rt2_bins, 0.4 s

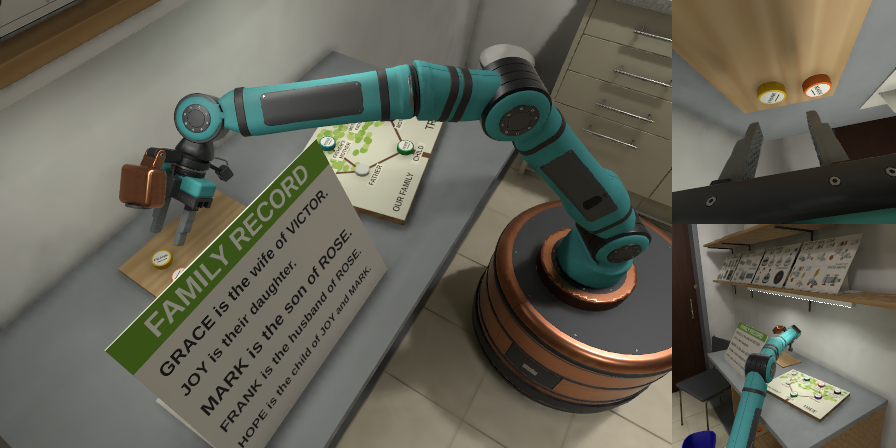R 1095 170 77, 39 58 -71, -83 56 1, 49. Base. Camera 782 695 763, 0 -61 -79, -100 3 -2

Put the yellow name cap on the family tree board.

0 134 131 123 129 128 127 142 128 128 128
